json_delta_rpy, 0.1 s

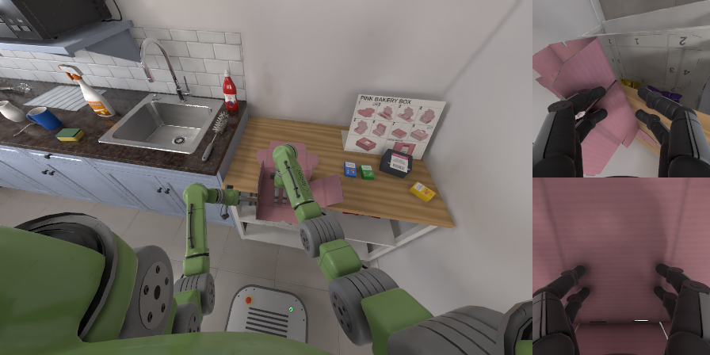R 572 24 817, 0 0 -100, -100 -6 0, 99, tips 19 -58 147, 18 57 147, -18 58 147, -18 -57 147. L 499 156 837, 42 -64 -64, 30 76 -57, 44, tips 19 30 146, 18 -30 147, -18 -29 146, -18 30 146. Base. Camera 104 14 1540, 60 10 -80, 17 -99 0

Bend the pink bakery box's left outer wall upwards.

{"right": {"grip": 0.81, "ring": {"ring_x": 0.0, "ring_y": -1.2, "ring_z": -0.2}}}
